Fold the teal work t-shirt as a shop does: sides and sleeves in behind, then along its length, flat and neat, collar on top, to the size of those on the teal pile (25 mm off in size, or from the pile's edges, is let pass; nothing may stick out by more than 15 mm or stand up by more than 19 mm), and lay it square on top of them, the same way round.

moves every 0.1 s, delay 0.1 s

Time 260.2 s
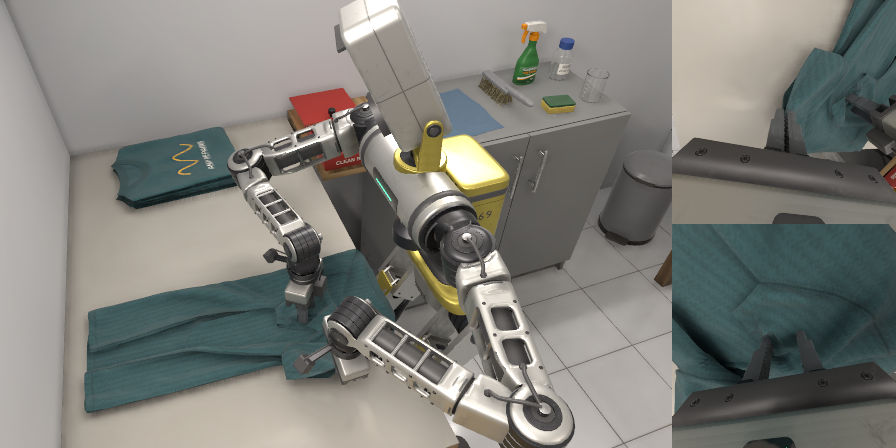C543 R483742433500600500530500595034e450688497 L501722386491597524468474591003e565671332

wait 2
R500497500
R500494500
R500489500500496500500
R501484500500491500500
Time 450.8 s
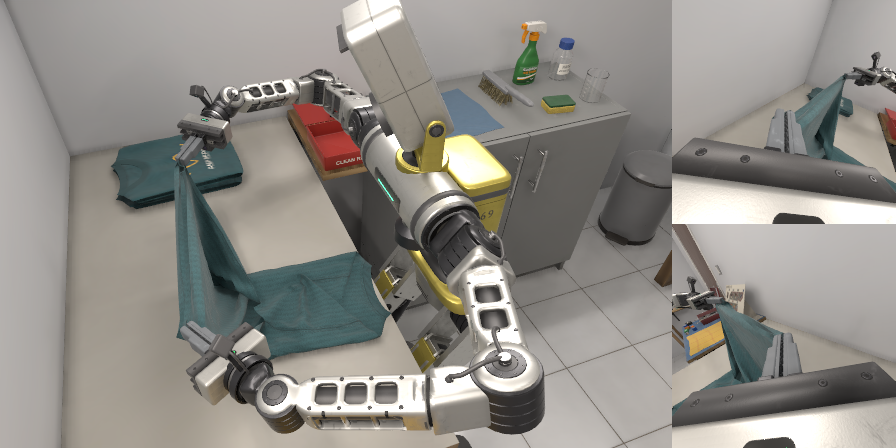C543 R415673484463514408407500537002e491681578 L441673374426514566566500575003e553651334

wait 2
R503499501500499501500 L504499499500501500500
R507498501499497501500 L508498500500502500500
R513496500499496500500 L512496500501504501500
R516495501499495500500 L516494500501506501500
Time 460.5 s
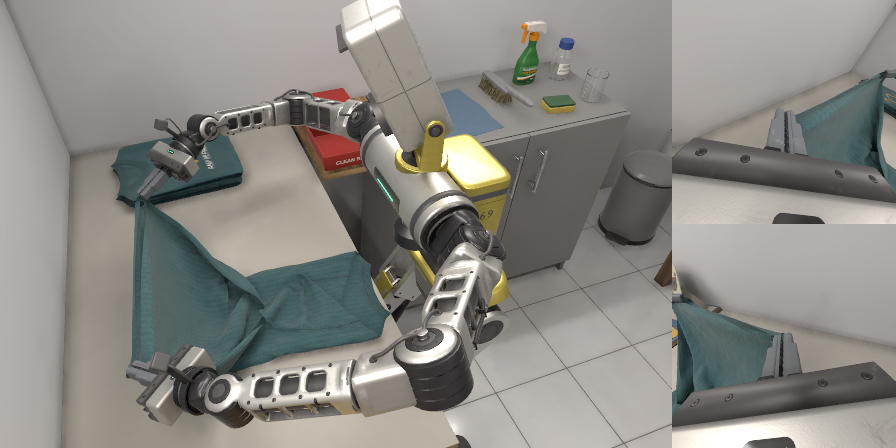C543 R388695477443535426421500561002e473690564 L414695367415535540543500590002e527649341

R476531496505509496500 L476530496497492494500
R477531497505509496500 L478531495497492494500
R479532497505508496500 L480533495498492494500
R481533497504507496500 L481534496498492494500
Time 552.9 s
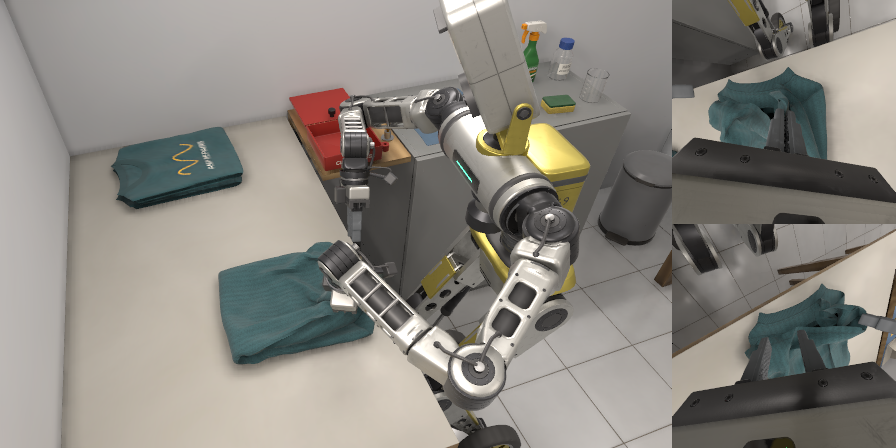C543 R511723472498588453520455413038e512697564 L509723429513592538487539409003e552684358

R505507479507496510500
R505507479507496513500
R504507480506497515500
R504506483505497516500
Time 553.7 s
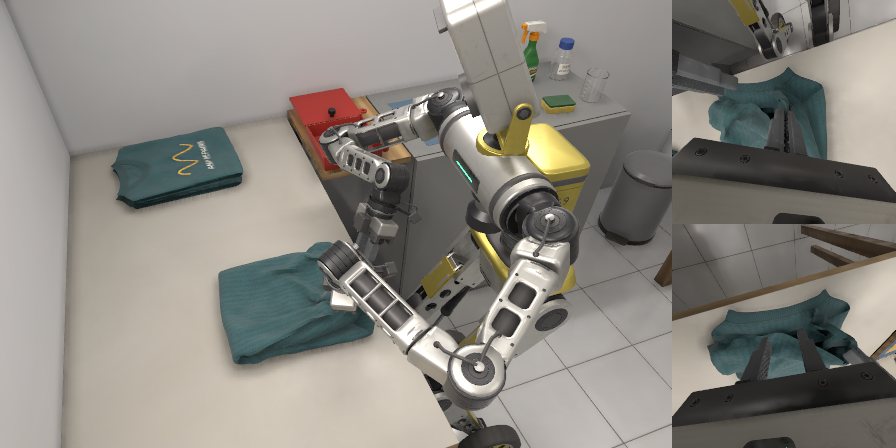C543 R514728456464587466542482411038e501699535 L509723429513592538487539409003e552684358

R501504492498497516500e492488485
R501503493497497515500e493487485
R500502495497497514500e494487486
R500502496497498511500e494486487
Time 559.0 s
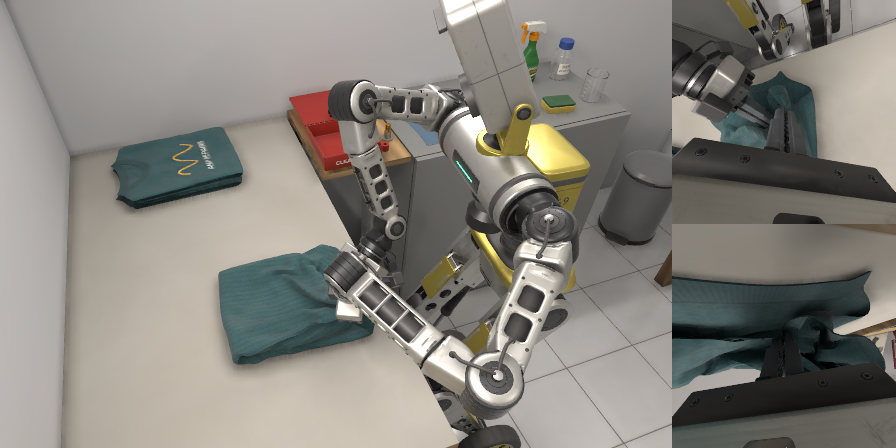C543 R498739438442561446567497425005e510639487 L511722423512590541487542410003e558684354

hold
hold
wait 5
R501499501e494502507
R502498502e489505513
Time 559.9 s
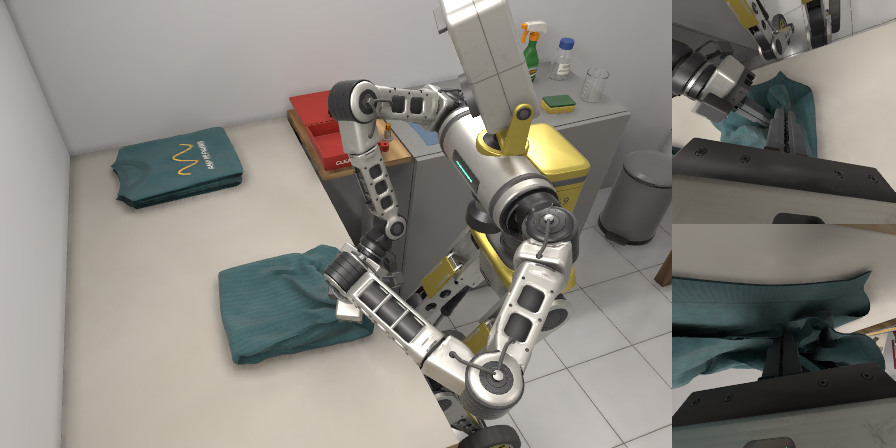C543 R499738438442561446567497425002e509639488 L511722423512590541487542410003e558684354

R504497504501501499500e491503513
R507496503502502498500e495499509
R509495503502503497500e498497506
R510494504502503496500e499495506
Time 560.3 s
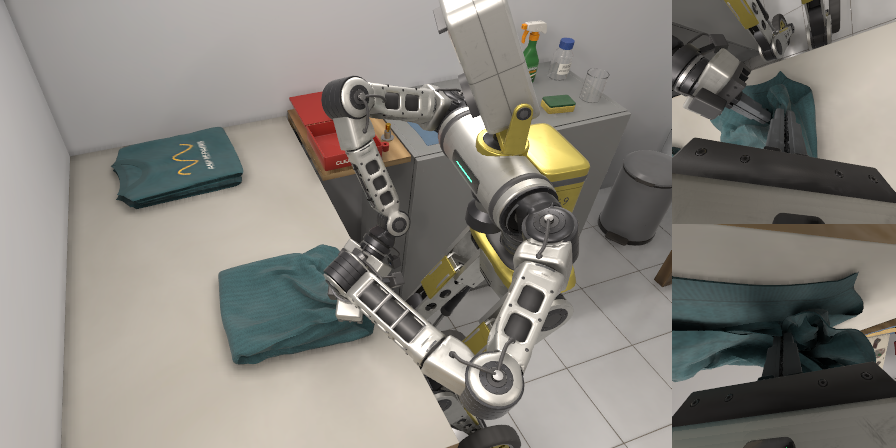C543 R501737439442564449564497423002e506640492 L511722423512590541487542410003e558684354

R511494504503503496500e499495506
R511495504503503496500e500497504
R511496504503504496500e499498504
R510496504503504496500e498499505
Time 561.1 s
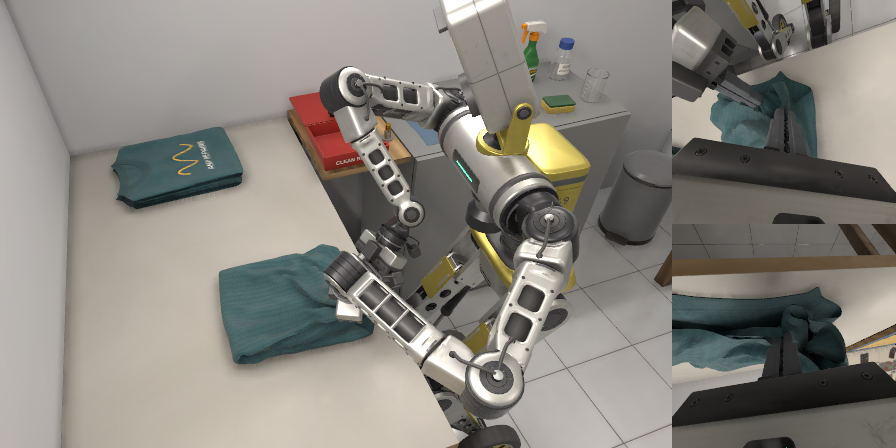C543 R511733443446574460556496417002e505638496 L511722423512590541487542410003e558684354

R504498501
R503499501501501499500
hold
hold
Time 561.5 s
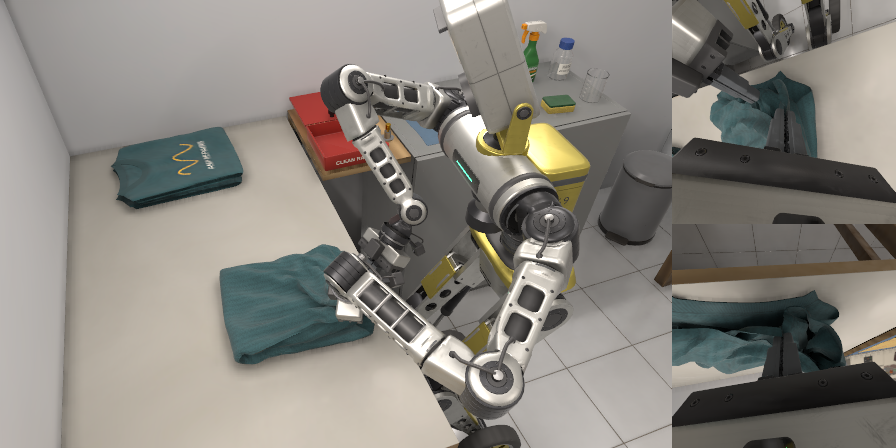C543 R512733443447576462555497416002e506637496 L511722423512590541487542410003e558684354

hold
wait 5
L491498498501499502500
L481495496501499504500
L477494495500498504500
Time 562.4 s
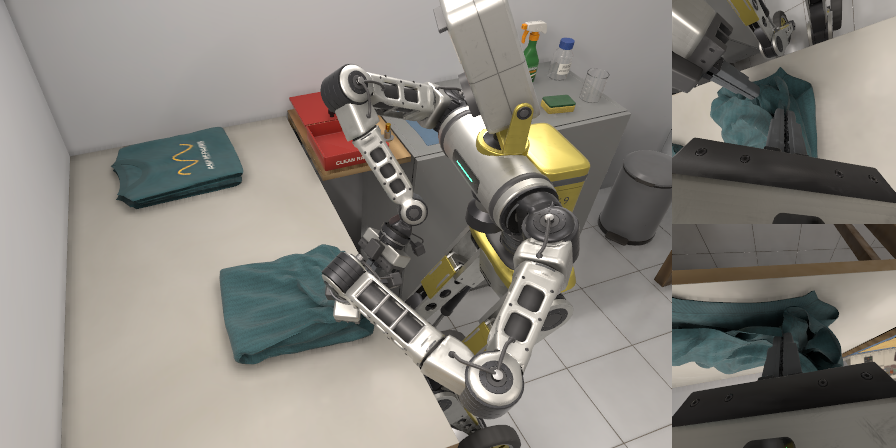C543 R512733443447576462555497416002e506637496 L507721423509590542486543411003e557684355

L479495496500498504500
L487497498
hold
hold
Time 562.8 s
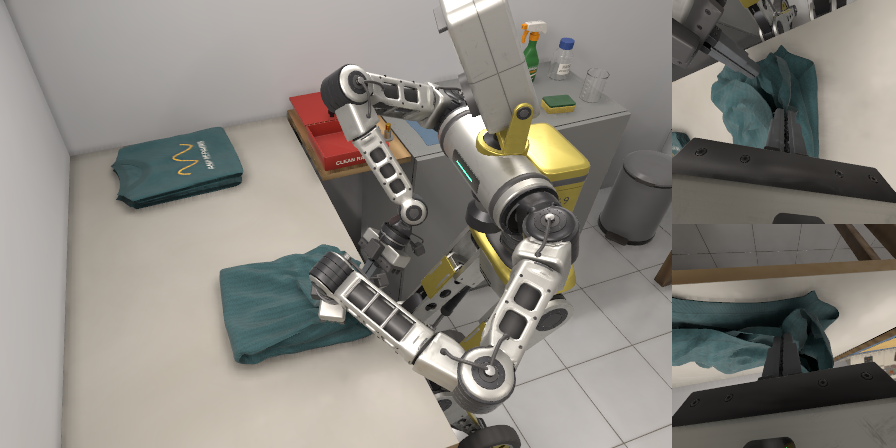C543 R512733443447576462555497416002e506637496 L501720422505591542486542410003e555683356

hold
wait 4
R500505505500502500500
R500510510500504500500
R500513509500505500500
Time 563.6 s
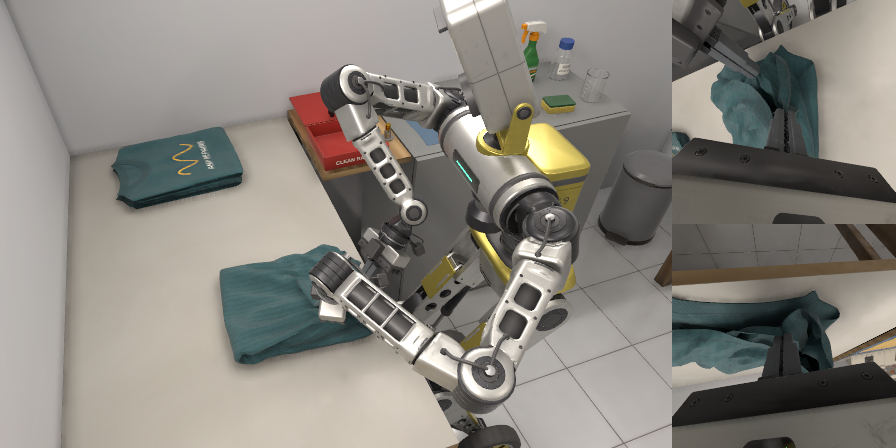C543 R512734445446576464553497415002e505639495 L501720422505591542486542410003e555683356

R499513506500504500511
R500508503500502500500
R500503502
hold
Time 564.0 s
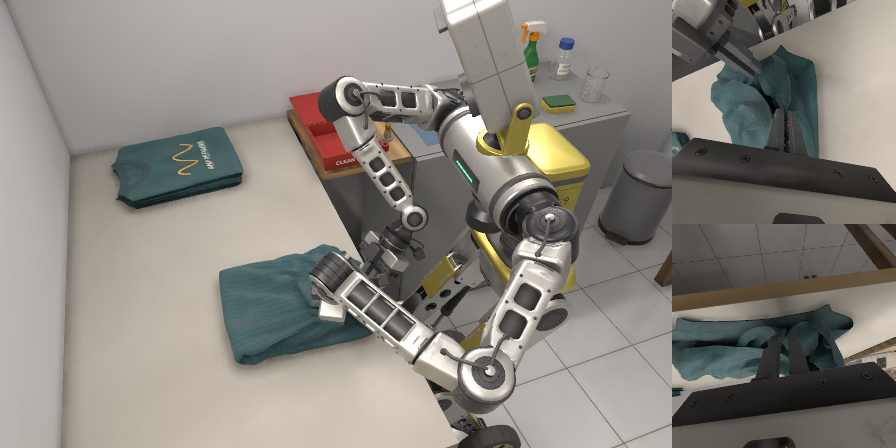C543 R512739447445576466549497413013e504642494 L501720422505591542486542410003e555683356

R500500500500500500509
hold
R500499500
R501496500
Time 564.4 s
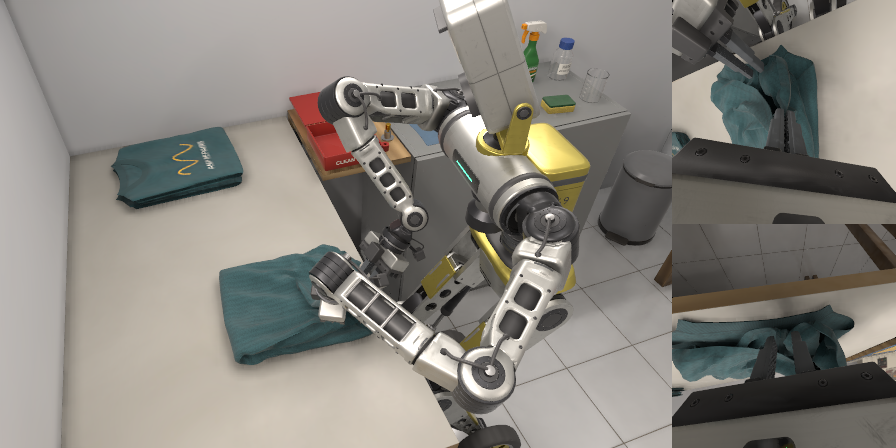C543 R512739447445576466549497413022e504642494 L501720422505591542486542410003e555683356

R502492500500500499503
R503487498
R504483496500500499503
R502482493499500498500
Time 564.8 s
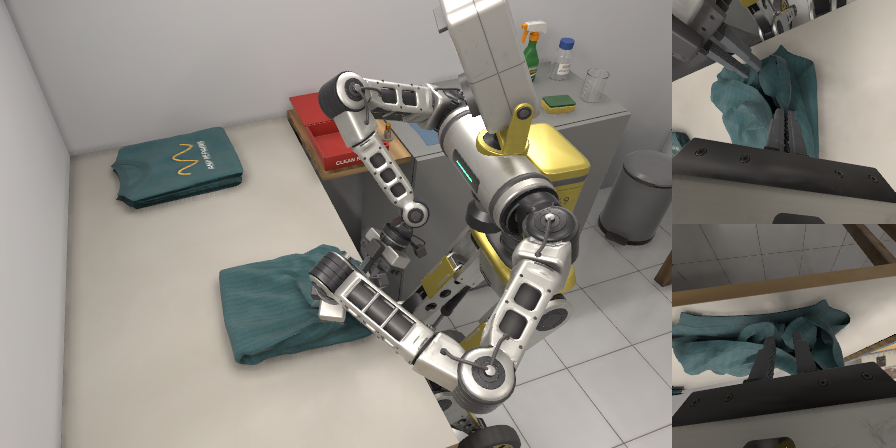C543 R513734446445577466549496413028e505638496 L501720422505591542486542410003e555683356

R499484490
R498489490499500498500
R498494492
R499497496
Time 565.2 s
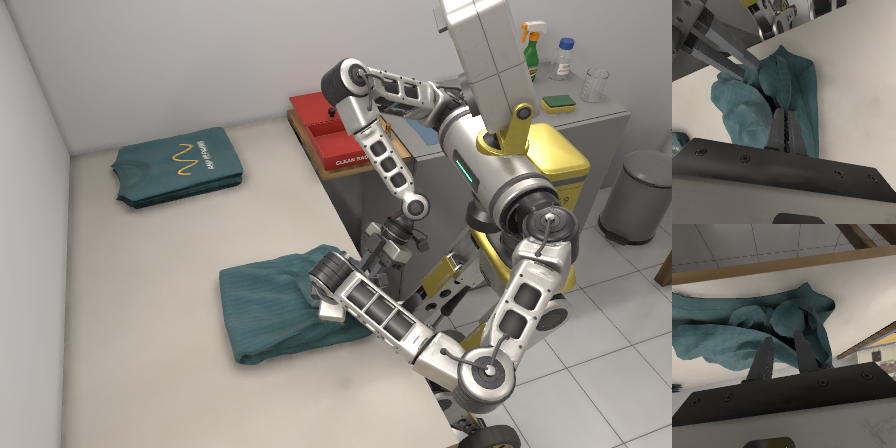C543 R513728443448578465549494413028e506634498 L501720422505591542486542410003e555683356

hold
hold
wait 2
R498501498499500500500 L497497499
R496503495498501500500 L494495499
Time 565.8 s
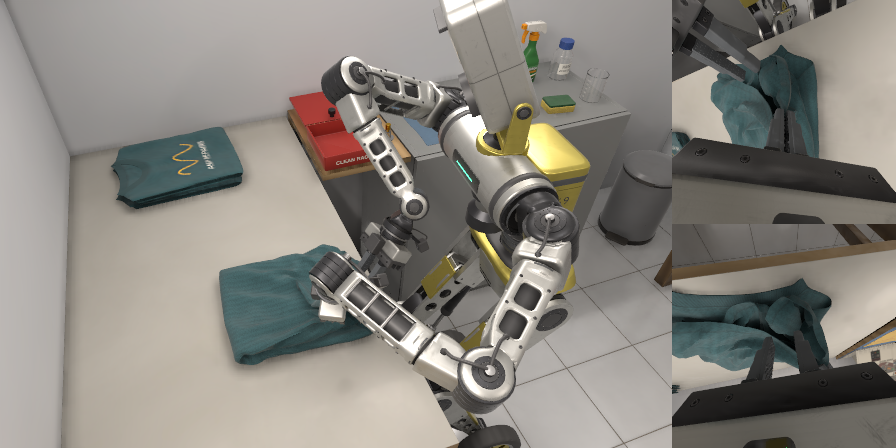C543 R513728442448578465549493413028e506634498 L501720422505591542486542410003e555683356

R493503493498502500500 L491493499
R492503493498502501500 L489491498
R493503493498502501500 L490492498
R496503495498502501500 L493494499
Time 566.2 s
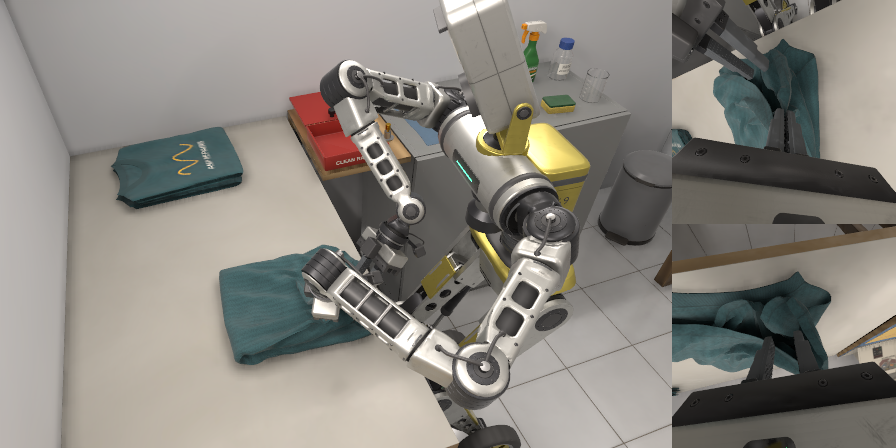C543 R509729439446576464546491412028e505637497 L497716421505591542486542410003e552681358

R498501497 L497497500
L499499500
hold
hold
hold
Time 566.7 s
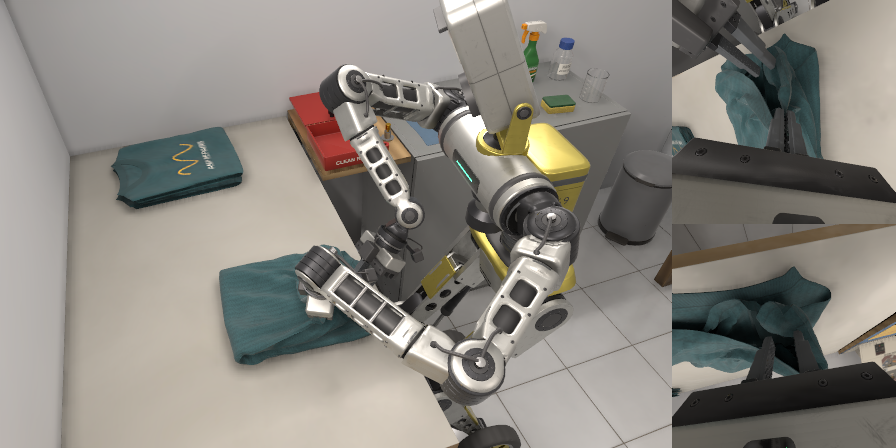C543 R509730438445575463545490411028e505637496 L496715421505591542486542410003e551681358

R500502502501500499500
R500505505502501499500
R498509507503502498500
R497512507503503498500
R496513505503503498500
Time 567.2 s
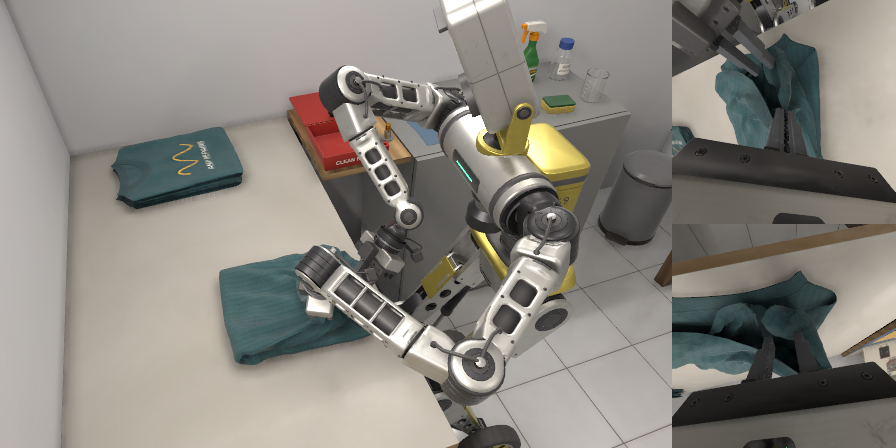C543 R508732440446578467543492410028e504639496 L496715421505591542486542410003e551681358

R495513502504503498500
R495510500503502498500
R497507500
hold
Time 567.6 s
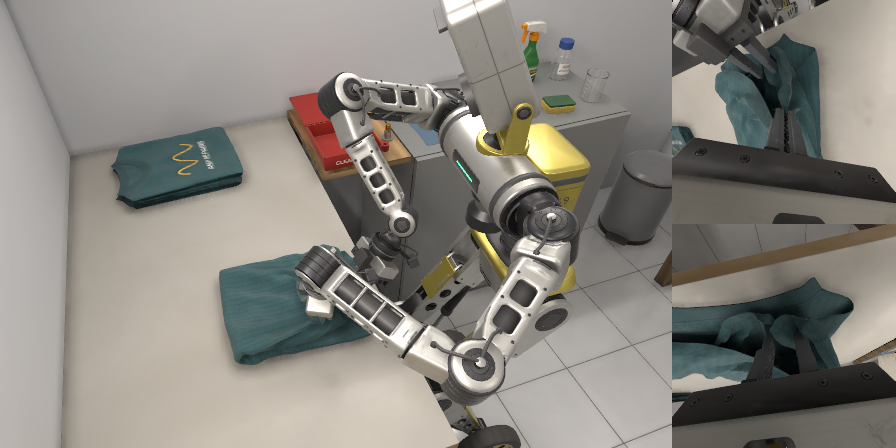C543 R506737441447580472540495408028e504642495 L496715421505591542486542410003e551681358

R499501500500501500500
hold
R500500499500500500490
R500500500500500500490
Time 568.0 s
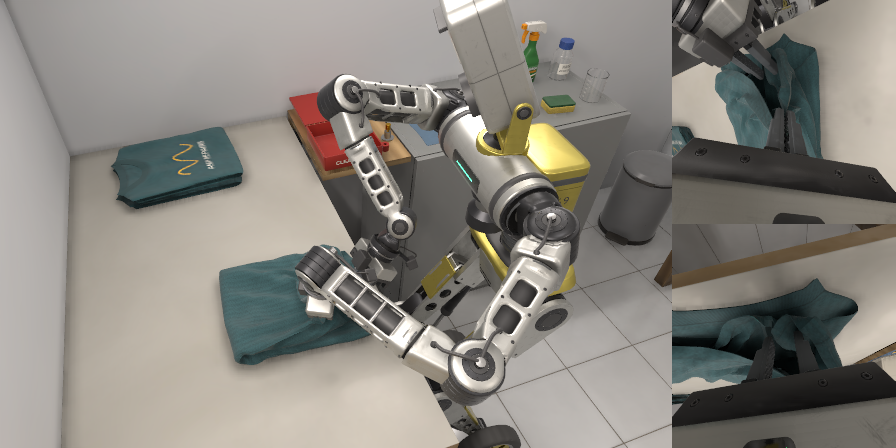C543 R506738441447580473539495408028e504642495 L496715421505591542486542410003e551681358

R500500500e502498498
R500500500500500500503
hold
hold
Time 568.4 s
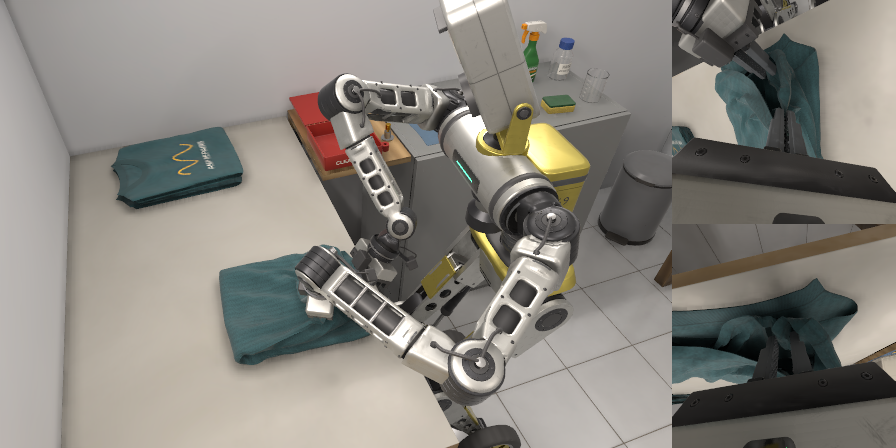C543 R506738441447580473539495408021e504641495 L496715421505591542486542410003e551681358

R500500500500500500490
R500500500500500500490
hold
hold
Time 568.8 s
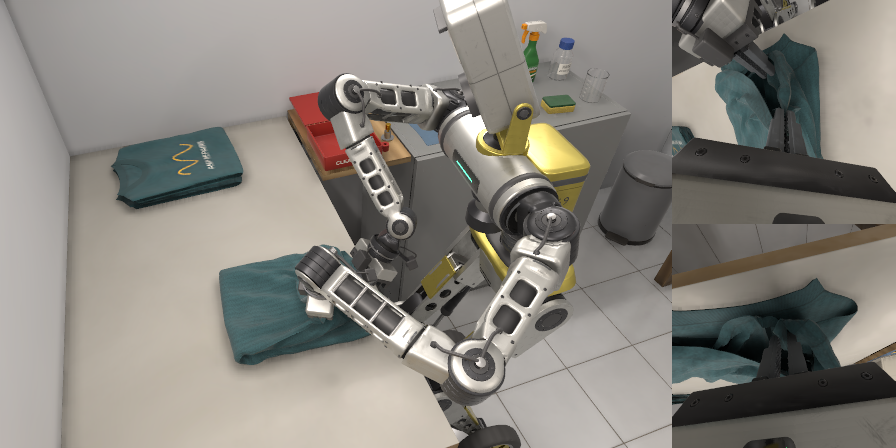C543 R506738441447580473539495408011e504641495 L496715421505591542486542410003e551681358

R500500499500500500496
hold
hold
R501500500500500500503
R501500500500500500495
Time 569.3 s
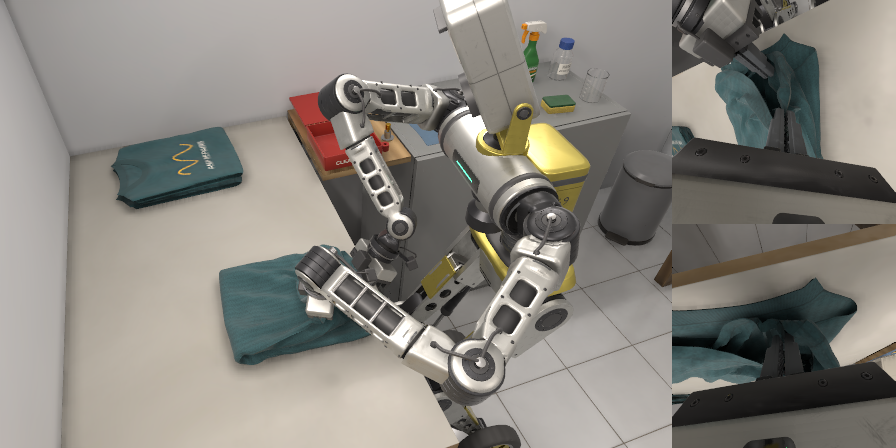C543 R506738441447580473539495408005e504641494 L496715421505591542486542410003e551681358

hold
hold
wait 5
R500497500 L501500500
R501494499499500499500 L502501499501500500500
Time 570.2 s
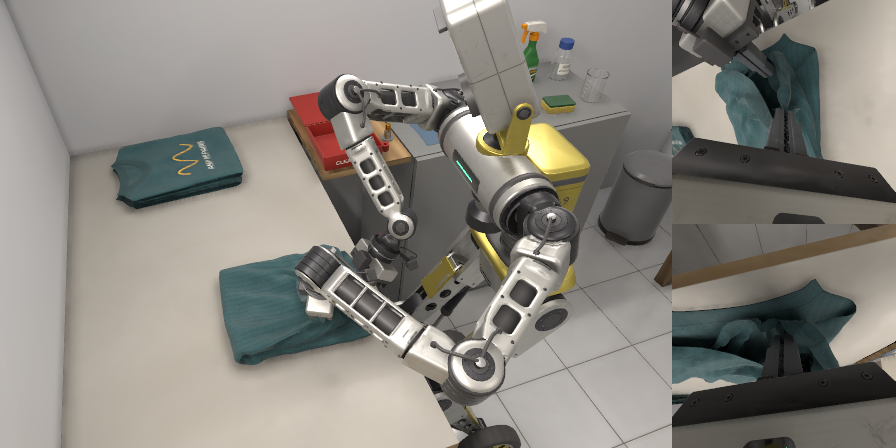C543 R506738441447580473539495408003e504641495 L496715421505591542486542410003e551681358

R504491498498500499500 L503501498
R506488497497500499500 L504502498501500500500
R508487494497500499500 L505503497501500501500
R510488492496500499500 L505503497501500501500
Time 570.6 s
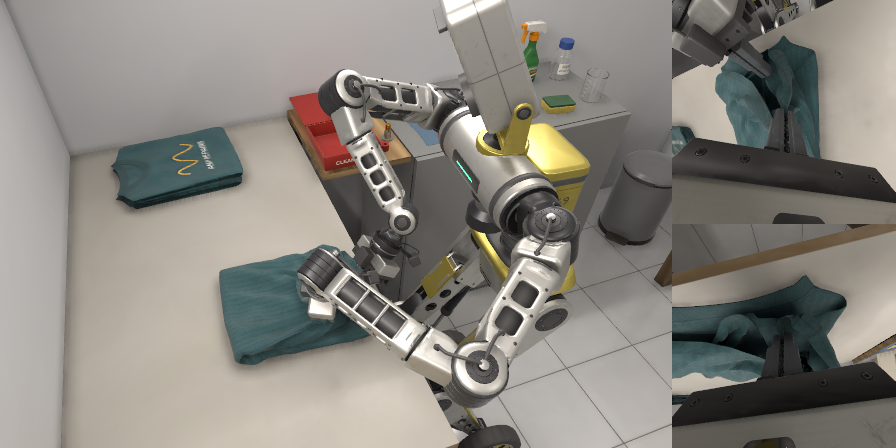C543 R508733440448580470539491408003e505638496 L497716420505590543486544411003e553682357

R511490491495500498500 L505502497
R510491491495500498500 L505502498501500500500e507498495
R508494493 L503502498
R505497495498500499500 L502501498501500500500
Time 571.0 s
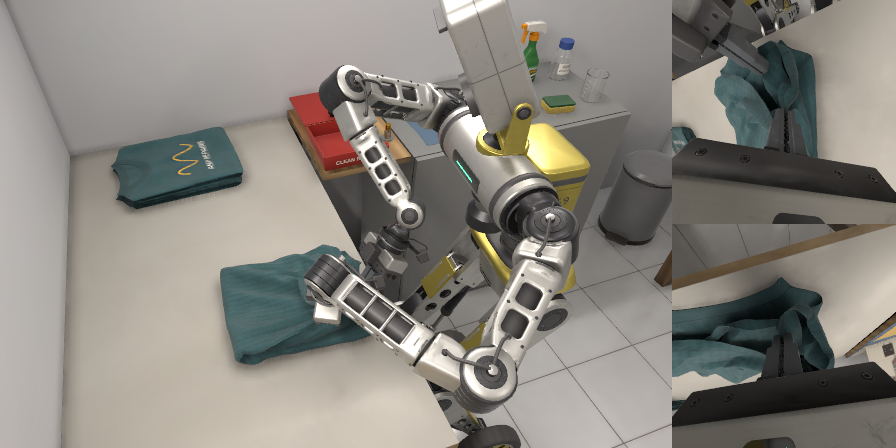C543 R512729436450579465539484409003e505638496 L499717419504589544486545412003e556682355

hold
R501500500
R501500500
hold
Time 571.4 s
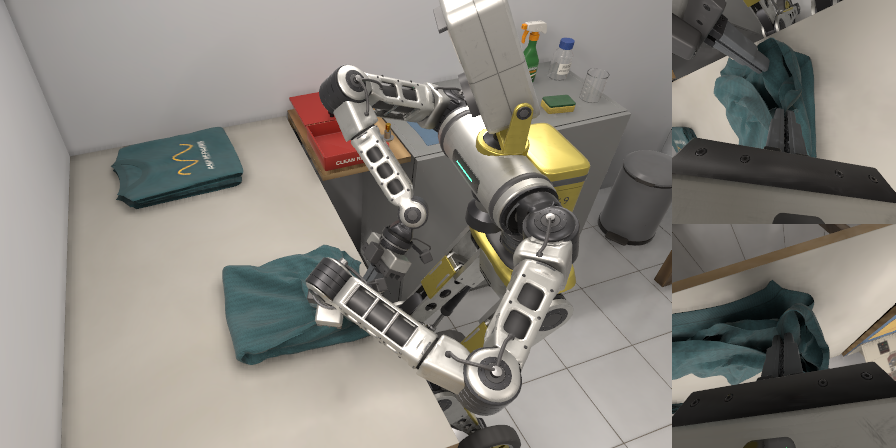C543 R513729435451579464539483409003e505638496 L500717418504589545486545412003e556682355

hold
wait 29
R498499500 L500498501
R496497500 L500497502501500501500
R493493501 L500494505
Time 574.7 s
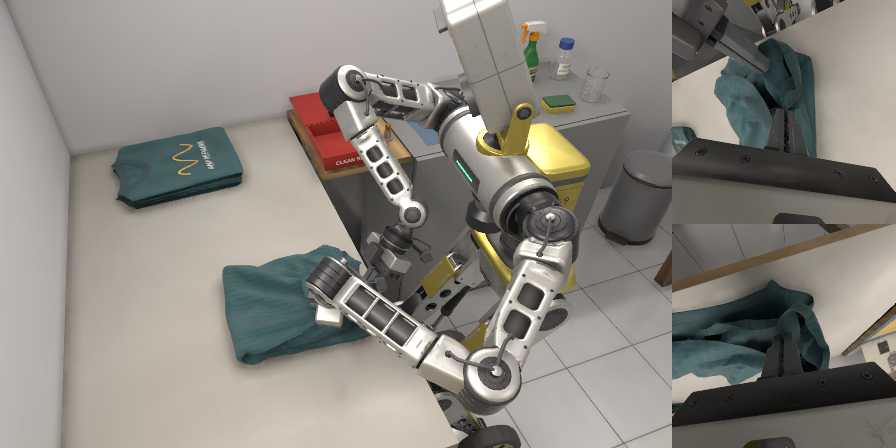C543 R513728435451579464539483409003e505637497 L500716419504589546486546412003e556682355

R491490501 L500492507502500500500
R489489502499500500500 L500491509502500500500
R488488503 L500492510502500501500
R488487504499500500500 L499493511502500501500
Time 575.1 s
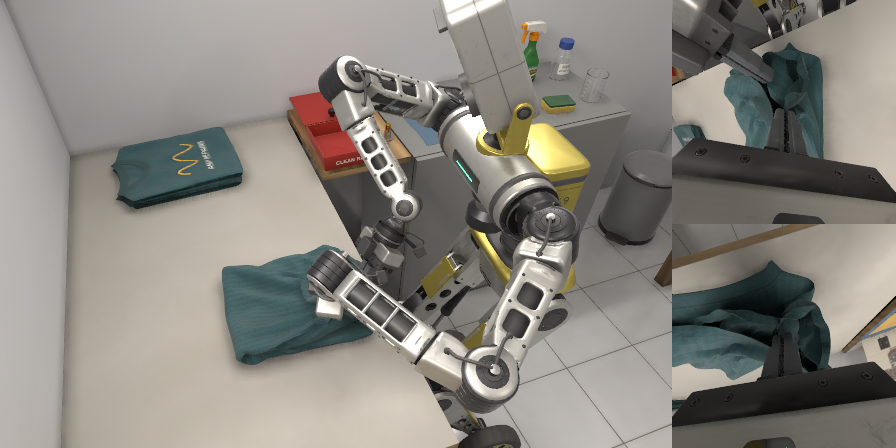C543 R508723436451579463539482410003e505634502 L500713422503588548486548413003e555681355

R489487505 L499494512502500501500
R490488506499500500500 L499495512502500501500
R492489506498500499500e502490516 L499496511
R495492505e502493512 L499498508501500500500
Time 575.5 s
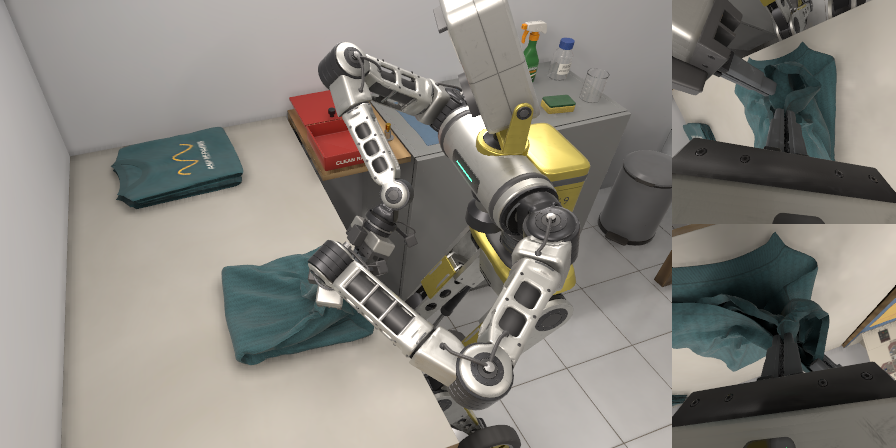C543 R504718438451578461539480410003e505630510 L499710428502587550485550415003e553681357

R497495504 L500499505501500500500
hold
hold
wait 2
R499499502499500500500 L499500503
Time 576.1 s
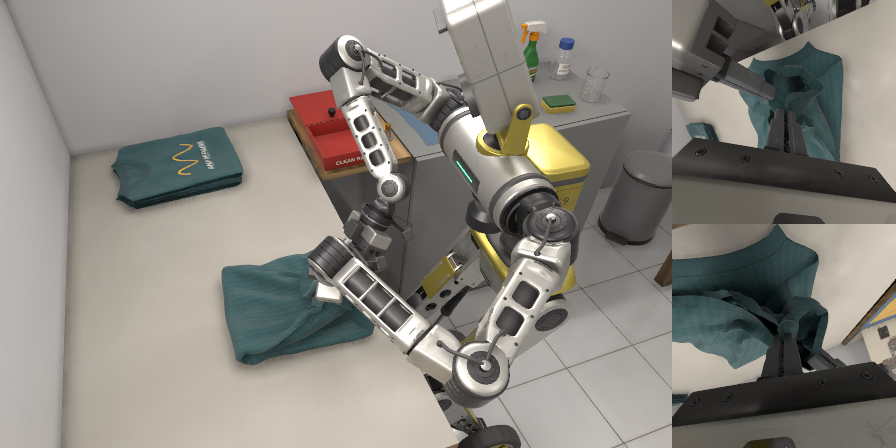C543 R503717439452578461539480410003e505629512 L499710429502586551485551415003e552681357

R499499505 L499501506501500500500
R498500509498500499500 L498502512
R497501512496500499500 L499504516502500501500
R498504514495500498500 L500507517
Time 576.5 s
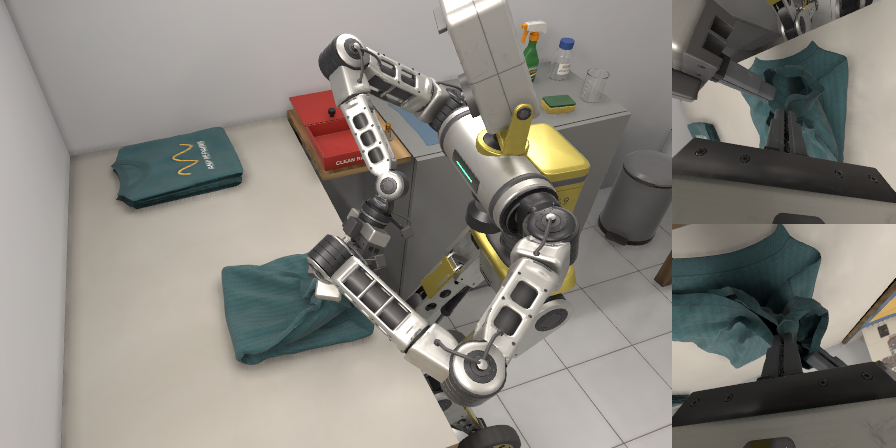C543 R502716442452578459539477411003e504630517 L499711433502585552485552416003e550682359

R501508512496500498500 L502511515501500501500
R503512507497500499500 L504514510
R504513503497500499500 L505516505501500500500
R503510501 L504512502
